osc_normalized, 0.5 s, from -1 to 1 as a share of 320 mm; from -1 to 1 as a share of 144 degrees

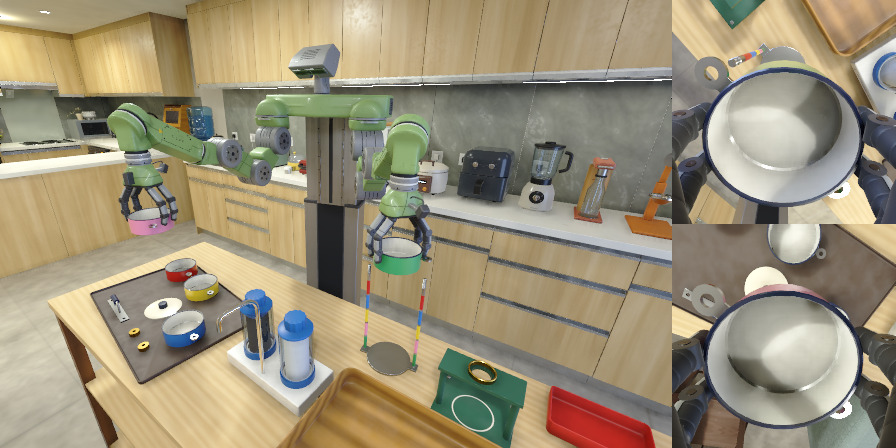R 638 -277 335, 0 0 -100, -12 99 0, 98, tips 19 -58 147, 18 56 147, -18 56 147, -18 -58 147. L 581 409 323, 0 0 -100, 60 -80 0, 97, tips 19 56 147, 18 -57 147, -18 -57 147, -18 57 147. Base. Camera 1237 490 642, -88 -31 -37, -34 94 1

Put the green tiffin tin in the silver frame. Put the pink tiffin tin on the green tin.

[0.000, 0.000, 0.000, 0.000, 0.000, 0.000, -0.31, 0.000, 0.000, 0.000, 0.000, 0.000, 0.000, 0.000, 0.000, 0.000, 0.000, 0.000, 0.000, -0.004, 0.001, -0.122, 0.000, 0.000, -0.004, -0.31, 0.000, 0.000, 0.000, 0.000, 0.000, 0.000, 0.000, 0.000, 0.000, 0.000, 0.000, 0.000, 0.000, 0.000, 0.000]
